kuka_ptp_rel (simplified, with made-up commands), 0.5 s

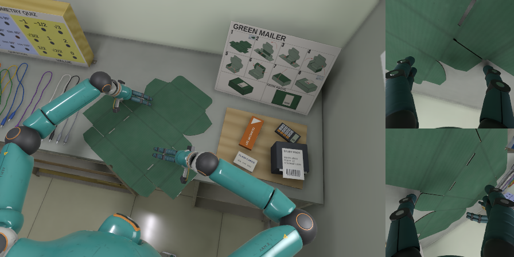R joints 67 68 -60 123 71 -50 -24, 453 -92 895, 29 53 -80, -17 85 51, 126, tips 0 -75 145, 12 74 147, -12 74 147. L joints 81 40 -56 64 73 -68 -55, 672 132 876, 32 -24 -92, 8 97 -22, 126, tips 0 75 145, 12 -74 146, -12 -74 146. Torso joints 459. Base. Camera 139 -198 1855, 42 5 -91, 19 -98 3

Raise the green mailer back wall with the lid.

R: PTP_REL {A1 -0.54, A2 -0.47, A3 -0.38, A4 -0.70, A5 -0.60, A6 0.51, A7 -0.41}
L: PTP_REL {A1 -0.34, A2 -0.64, A3 -0.08, A4 -1.15, A5 -0.22, A6 0.67, A7 -0.66}
